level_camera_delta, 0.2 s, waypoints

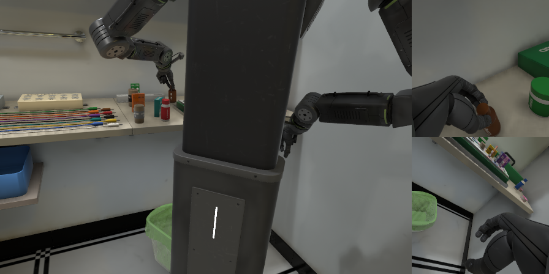R 285 340 825, 0 100 0, -9 0 100, 38, tips 13 14 104, 20 65 105, 6 65 105, -8 34 55, -18 33 50. L -142 223 1247, 37 91 18, 44 0 -90, 16, tips 12 -25 104, 20 -53 105, 5 -54 105, -8 -34 48, -18 -33 44. Base. Camera 1107, 2 35 94, 100 -7 0

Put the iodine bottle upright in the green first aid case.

R500500500500500500501t500500500i500500500m500500500r500500500l500500500 L514464482500500500485t501488497i499507498m500505497r500500500l500500500
